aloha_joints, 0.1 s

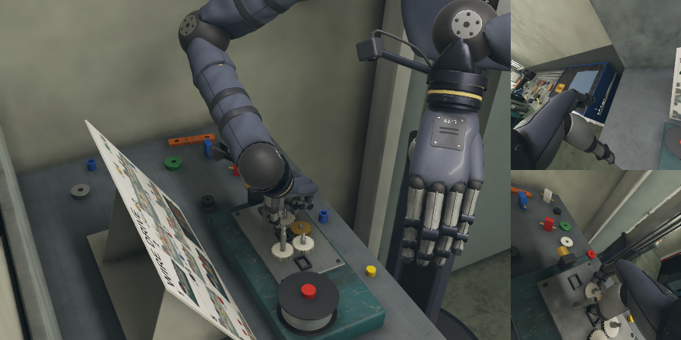R joints 0 54 -35 110 74 -98 -124, 228 -293 947, 0 0 -100, -94 33 0, 33, tips 16 24 124, 24 71 125, 6 71 125, -10 43 56, -22 41 51. L joints 94 7 -94 101 -124 89 -85, 503 -78 1239, 0 0 -100, -100 0 0, 96, tips 15 12 123, 21 -106 124, 4 -106 125, -13 -107 122, -28 -104 102. Torso joints 931. Camera 1074 -126 1739, -76 -20 -62, -26 97 0
[1.643, 0.128, -1.636, 1.770, -2.156, 1.556, -1.475, 1.00, 0.015, 0.012, 0.123, 0.021, -0.106, 0.124, 0.004, -0.106, 0.125, -0.013, -0.107, 0.122, -0.028, -0.104, 0.102, 0.008, 0.940, -0.616, 1.921, 1.283, -1.709, -2.169, 0.34, 0.016, 0.024, 0.124, 0.024, 0.071, 0.125, 0.006, 0.071, 0.125, -0.010, 0.043, 0.056, -0.022, 0.041, 0.051, 0.931]

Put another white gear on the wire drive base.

[1.643, 0.128, -1.636, 1.771, -2.156, 1.556, -1.475, 1.00, 0.015, 0.012, 0.123, 0.021, -0.106, 0.124, 0.004, -0.106, 0.125, -0.013, -0.107, 0.122, -0.028, -0.104, 0.102, 0.007, 0.940, -0.615, 1.921, 1.283, -1.709, -2.169, 0.39, 0.015, 0.021, 0.124, 0.024, 0.074, 0.125, 0.006, 0.074, 0.125, -0.010, 0.043, 0.056, -0.021, 0.041, 0.052, 0.931]
